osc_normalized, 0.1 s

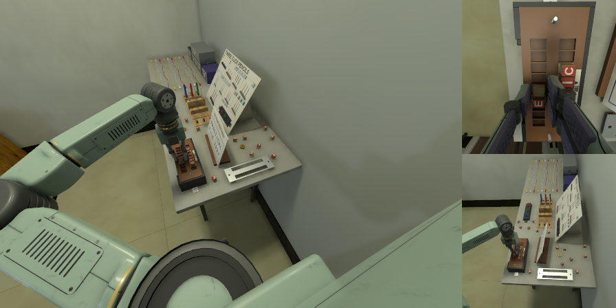R 696 -20 862, 0 0 -100, -4 -100 0, 24. Base. Camera 228 -32 1346, 61 -27 -75, -41 -91 0

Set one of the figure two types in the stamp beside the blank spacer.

[-0.040, -0.030, 0.077, 0.000, 0.000, 0.028, 0.50, 0.000, 0.000, 0.000]
